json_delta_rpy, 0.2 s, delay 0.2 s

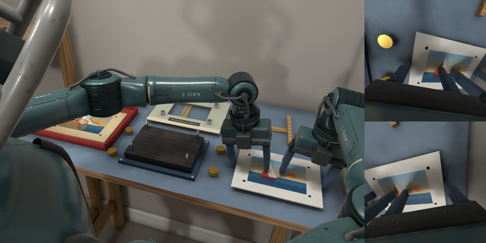R 605 -224 27, -5 14 -99, 34 -93 -15, 89. L 562 -102 26, 7 -21 -98, 32 -92 22, 72. Base. Camera 1 -307 546, 66 49 -57, 61 -79 2

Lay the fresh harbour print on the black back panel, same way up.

{"right": {"position": {"x": -0.2, "y": 1.3, "z": 0.4}}, "left": {"position": {"x": 0.0, "y": -0.7, "z": 0.2}}}
